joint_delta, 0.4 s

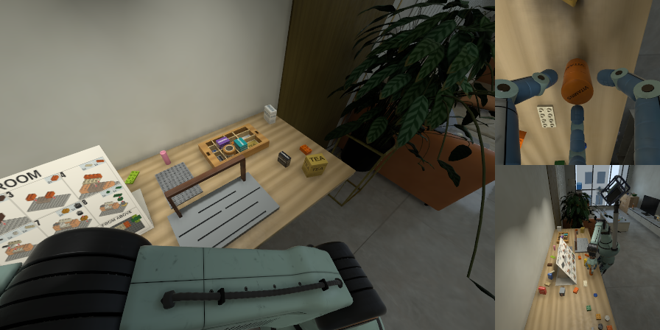R joints -65 48 57 -7 72 -79, 264 587 1010, -1 0 -100, -84 55 0, 53, tips 0 -35 147, 30 18 147, -30 17 147. Torso joints 281. Base. Head -36 49. Camera 35 164 1529, 53 -39 -75, -59 -80 0

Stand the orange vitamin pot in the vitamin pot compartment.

R500500500500500500484t500509500i493495500m507496500 E500500
